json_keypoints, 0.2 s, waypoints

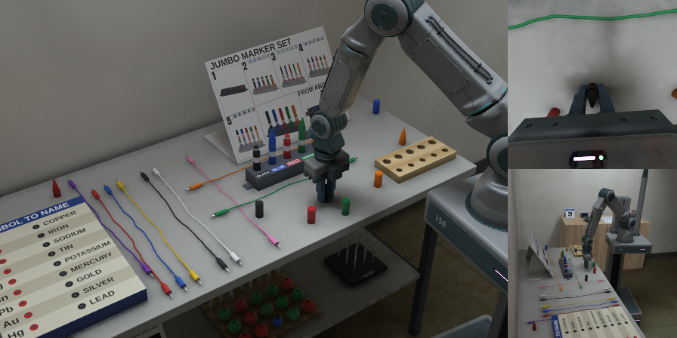R 285 -371 18, 0 1 -100, -99 -12 0, 19. Base. Camera 1008 775 1055, -34 -74 -58, -90 43 -2
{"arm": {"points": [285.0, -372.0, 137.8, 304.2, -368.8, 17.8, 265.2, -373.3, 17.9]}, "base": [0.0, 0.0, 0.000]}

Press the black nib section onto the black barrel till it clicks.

{"arm": {"points": [285.0, -372.0, 138.0, 294.8, -369.9, 18.0, 274.7, -372.3, 18.0]}, "base": [-0.1, 0.0, 0.000]}
